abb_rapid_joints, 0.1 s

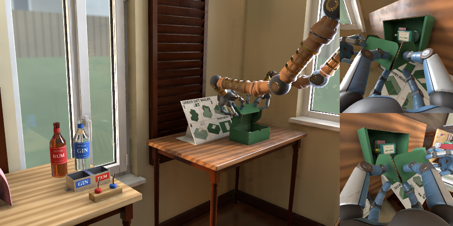R joints -1 31 24 64 31 -105 -56, 751 -190 208, 2 70 -71, 72 48 49, 59, tips 0 -39 179, 40 0 179, 0 39 179, -39 1 179. L joints -9 31 11 63 38 -95 -46, 758 19 207, -3 -70 -72, -69 53 -49, 58, tips 0 39 179, 39 0 179, 0 -39 179, -39 0 179. Torso joints 616. Base. Camera -478 1715 623, 72 -66 -21, -67 -74 1
T_ROB_R: MoveAbsJ [-1.3,31.5,24.3,64.0,31.2,-104.9,-56.3], vmax, fine, tool0;
T_ROB_R: g_MoveTo 58.6;
T_ROB_R: Set_thumb [0.0,-38.9,178.9];
T_ROB_R: Set_index [39.5,0.0,179.3];
T_ROB_R: Set_middle [-0.4,39.3,179.2];
T_ROB_R: Set_ring [-39.0,0.5,179.0];
T_ROB_L: MoveAbsJ [-8.6,31.1,11.4,62.7,38.3,-94.7,-45.6], vmax, fine, tool0;
T_ROB_L: g_MoveTo 58.3;
T_ROB_L: Set_thumb [0.0,39.0,178.6];
T_ROB_L: Set_index [39.4,-0.2,178.7];
T_ROB_L: Set_middle [0.5,-38.9,178.6];
T_ROB_L: Set_ring [-38.8,0.3,178.7];
Set_torso [616.5];
Set_base [0.0,0.0,0.0];

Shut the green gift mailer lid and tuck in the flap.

T_ROB_R: MoveAbsJ [-3.2,26.5,25.1,70.7,33.9,-104.5,-56.8], vmax, fine, tool0;
T_ROB_R: g_MoveTo 58.5;
T_ROB_R: Set_thumb [0.0,-39.1,179.0];
T_ROB_R: Set_index [38.9,0.0,179.4];
T_ROB_R: Set_middle [-0.3,39.9,179.3];
T_ROB_R: Set_ring [-38.9,0.5,179.0];
T_ROB_L: MoveAbsJ [-10.0,26.1,11.7,69.4,39.8,-93.7,-45.8], vmax, fine, tool0;
T_ROB_L: g_MoveTo 58.8;
T_ROB_L: Set_thumb [0.0,39.0,178.7];
T_ROB_L: Set_index [38.6,0.0,178.8];
T_ROB_L: Set_middle [0.6,-39.4,178.7];
T_ROB_L: Set_ring [-38.7,0.4,178.7];
Set_base [0.1,0.0,0.0];
